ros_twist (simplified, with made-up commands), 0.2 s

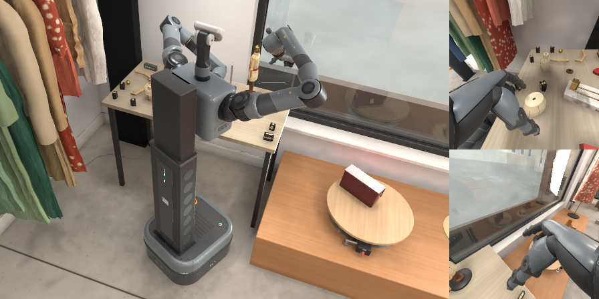R 483 -115 473, 33 38 -86, 77 -64 1, 67, tips 17 -10 123, 29 103 124, 6 44 75, -13 40 67. L 309 312 135, 26 36 -90, 87 -48 6, 57, tips 17 4 124, 28 -97 125, 6 -44 75, -13 -40 66. Base. Camera -967 -1007 1428, 56 47 -68, 69 -72 8

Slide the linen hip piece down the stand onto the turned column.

right_twist: {linear: {x: 0.000, y: 0.000, z: 0.000}, angular: {x: 0.00, y: 0.00, z: 0.00}}
right_gripper: {position: 0.067}
right_thumb: {thumb_x: 0.000, thumb_y: 0.000, thumb_z: 0.000}
right_index: {index_x: 0.000, index_y: 0.000, index_z: 0.000}
right_middle: {middle_x: 0.000, middle_y: 0.000, middle_z: 0.000}
right_ring: {ring_x: 0.000, ring_y: 0.000, ring_z: 0.000}
left_twist: {linear: {x: -0.058, y: 0.072, z: -0.056}, angular: {x: 0.02, y: 0.02, z: 0.71}}
left_gripper: {position: 0.057}
left_thumb: {thumb_x: 0.000, thumb_y: 0.000, thumb_z: 0.000}
left_index: {index_x: 0.000, index_y: 0.000, index_z: 0.000}
left_middle: {middle_x: 0.000, middle_y: 0.000, middle_z: 0.000}
left_ring: {ring_x: 0.000, ring_y: 0.000, ring_z: 0.000}
cmd_vel: {linear: {x: 0.000, y: 0.000}, angular: {z: 0.00}}
